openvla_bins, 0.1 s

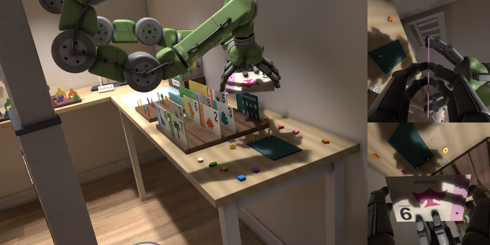R 208 -120 1041, 23 71 67, -96 5 28, 126, tips 18 -84 141, 18 86 139, -18 86 139, -18 -86 139. L 217 -157 1070, 18 64 -74, -24 -71 -67, 0, tips 18 5 146, 18 -7 146, -18 -6 146, -18 6 146. Base. Camera 454, -16 -93 -34

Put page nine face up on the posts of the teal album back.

128 128 128 128 128 128 255 128 127 127 128 125 129 128 125 129 128 131 129 128 128 128 128 128 128 0 128 128 128 128 128 128 128 128 128 128 128 128 128 128 128
